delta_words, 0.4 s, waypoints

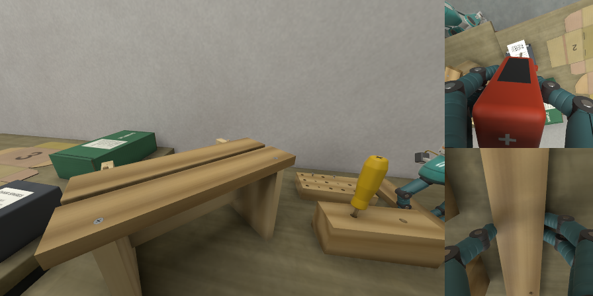R 479 288 294, -7 100 1, 98 7 -21, 54, tips 0 -36 145, 12 35 147, -12 35 147. L -446 -134 167, 4 100 -4, -83 5 55, 35, tips 0 23 143, 12 -28 147, -12 -28 147. Base. Head 0 22. Camera 1069, 0 38 93, 100 0 0

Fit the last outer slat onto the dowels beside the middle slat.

R up 4 close 24t500549475i500458484m500459485 L up 1 near 1 close 15t500457474i500540483m500540483 B500500500
